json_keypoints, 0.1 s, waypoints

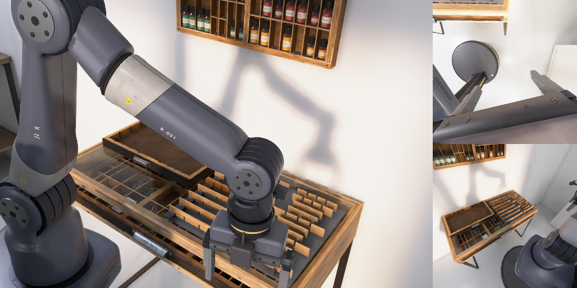R 51 -407 236, 0 0 -100, 0 -100 0, 110. Base. Camera -419 -508 780, 82 27 -51, 33 -94 3
{"arm": {"points": [50.8, -407.1, 356.3, 50.9, -342.1, 236.3, 51.0, -472.1, 236.3]}, "base": [0.0, 0.0, 0.000]}

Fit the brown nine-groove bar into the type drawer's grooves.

{"arm": {"points": [52.4, -406.5, 356.2, 52.4, -341.5, 236.2, 52.4, -471.5, 236.2]}, "base": [56.2, 20.1, -0.159]}
